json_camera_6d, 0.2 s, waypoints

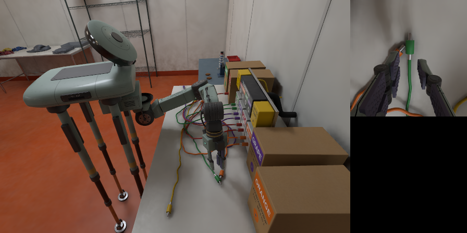R 174 202 757, 14 90 41, -94 25 -24, 28. Base. Camera 682, -8 -82 -56
{"arm": {"position": [0.174, 0.202, 0.757], "rotation": [0.321, 0.352, -0.879, -0.937, 0.253, -0.241], "gripper": 0.028}, "base": [0.000, 0.000, 0.000]}

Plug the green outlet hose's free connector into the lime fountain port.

{"arm": {"position": [0.171, 0.208, 0.771], "rotation": [0.317, 0.353, -0.880, -0.938, 0.251, -0.238], "gripper": 0.028}, "base": [0.000, 0.000, 0.000]}
